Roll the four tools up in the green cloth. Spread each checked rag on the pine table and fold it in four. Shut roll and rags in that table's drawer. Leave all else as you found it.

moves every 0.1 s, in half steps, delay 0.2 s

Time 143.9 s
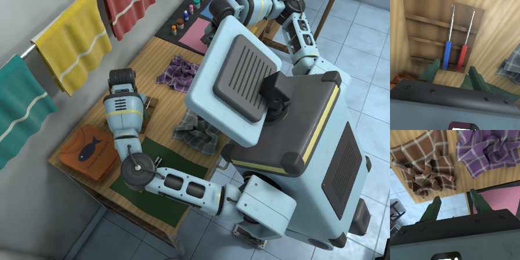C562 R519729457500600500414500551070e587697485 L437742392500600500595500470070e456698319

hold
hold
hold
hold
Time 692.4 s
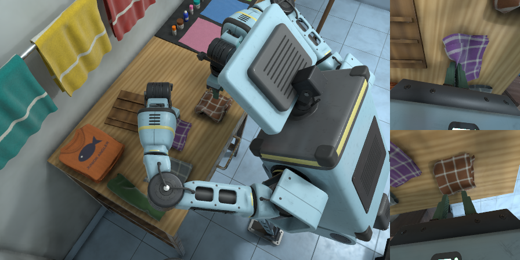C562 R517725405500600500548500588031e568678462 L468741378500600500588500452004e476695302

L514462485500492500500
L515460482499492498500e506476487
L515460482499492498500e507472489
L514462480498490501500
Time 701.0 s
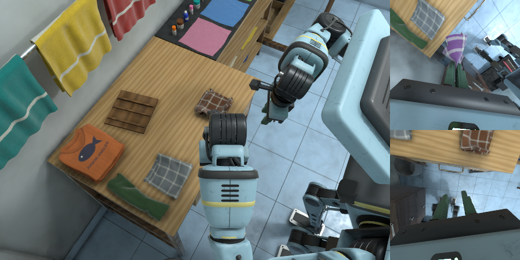C562 R552708368481597513509489599031e601673426 L513685314500600500600500503004e520665245

R505558513512474514500
R507560512512474514500
R506560511511472512500e518528517
R503560510513472511500e518524517
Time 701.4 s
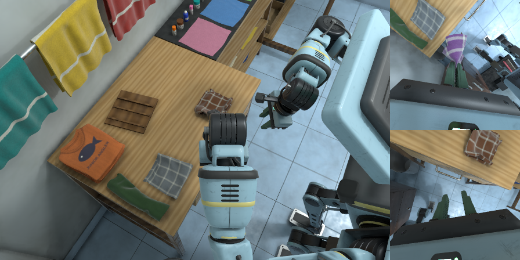C562 R554722371467593517488478597031e605680431 L513685314500600500600500503004e520665245

R504558507513472511500
R504556507511472512500
R501554506511474512500
R497550504511474512500
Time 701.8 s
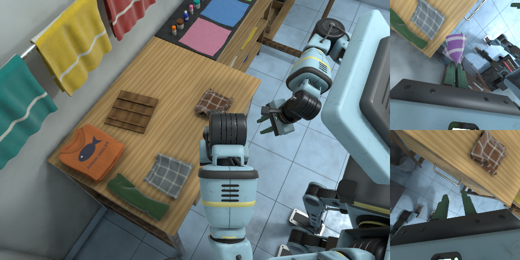C562 R554733372457589517472469591031e609686434 L513685314500600500600500503004e520665245

R497550499510476510500
R496550500510478510500
R491552500507478510500e512522505
R489554501507480510500
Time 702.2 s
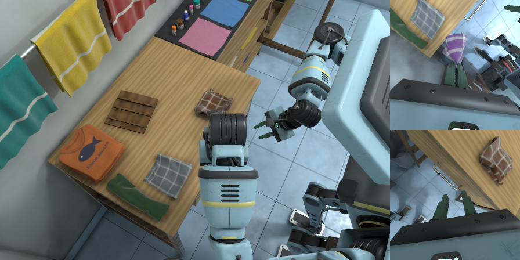C562 R553746373445582515457457580031e612693436 L513685314500600500600500503004e520665245

R488556504509480509500
R487558505509480509500
R484558504508480511500
R484558504507478510500
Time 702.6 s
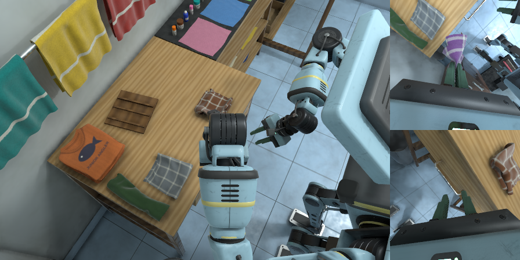C562 R551757373439578511449450571031e615699436 L513685314500600500600500503004e520665245

R484554504509478509500e509520500
R484550504509480509500e505518497
R485546501507480510500e506518499
R486542503507480510500
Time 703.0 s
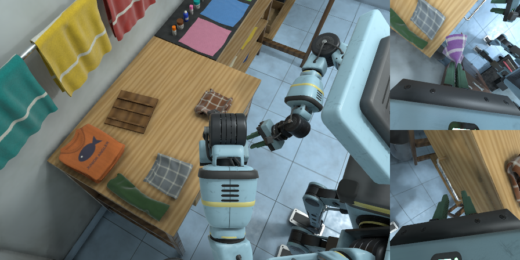C562 R547771375431572505442441557031e617705436 L513685314500600500600500503004e520665245

R488536504509480509500
R489528501510478510500
R493518499508478511500
R496512500507482510500
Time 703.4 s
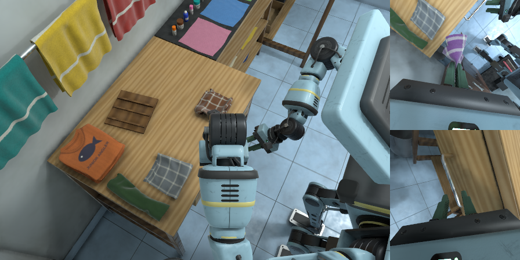C562 R544779375426567499439433543031e618708436 L513685314500600500600500503004e520665245

R498504501505490504500
hold
hold
hold
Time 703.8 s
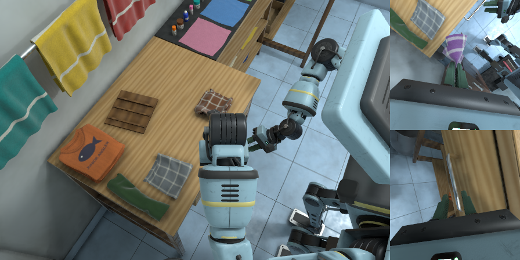C562 R544780375423564495438429535031e620709437 L513685314500600500600500503004e520665245

R496504500
R488508499
R483514498
R478518498500500500497
R476520497
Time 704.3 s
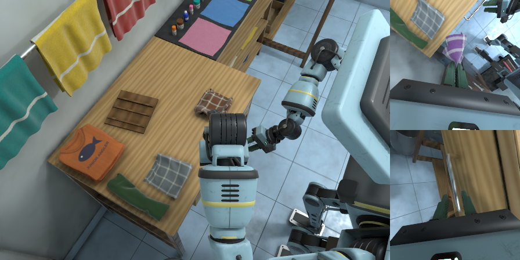C562 R542781375423564495438429535031e618710435 L513685314500600500600500503004e520665245

R474522498
R474522498
R477520499e483504484
R483514498
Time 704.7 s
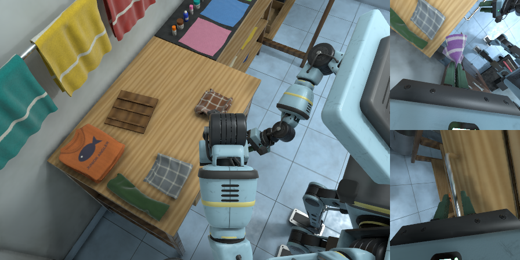C562 R536786375423564495438429535028e615713432 L513685314500600500600500503004e520665245

R488508499
R496506500
hold
hold
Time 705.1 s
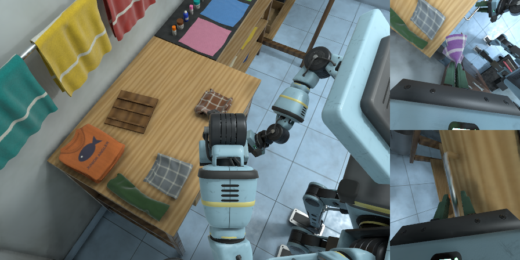C562 R533789374423564495438429535028e613713430 L513685314500600500600500503004e520665245

R499498498500500500472
hold
R500500500
hold
